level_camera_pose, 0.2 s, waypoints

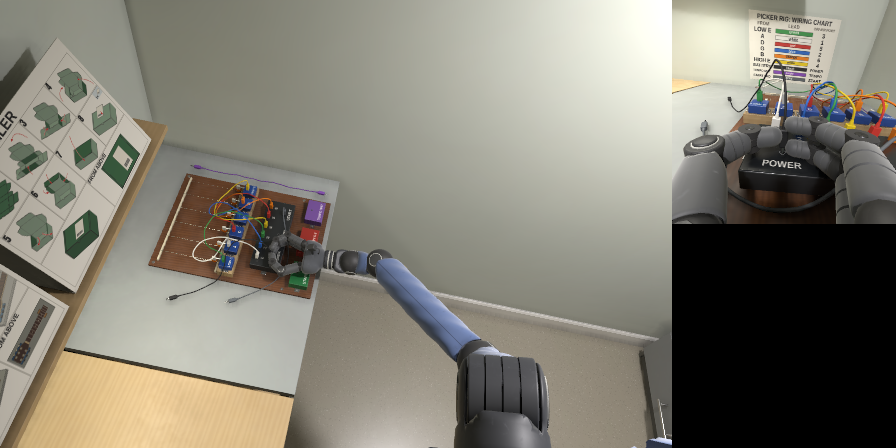R -31 1494 858, -98 13 15, 15 -4 99, 3, tips 0 -14 159, 15 10 160, -15 13 161. Base. Camera 1557, 10 83 55, 99 -12 0
R492874464402513515515496599003t500500500i500500500m500500500 B500500500

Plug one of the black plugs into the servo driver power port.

R492873465402513515515496599000t500518488i500485491m500482490
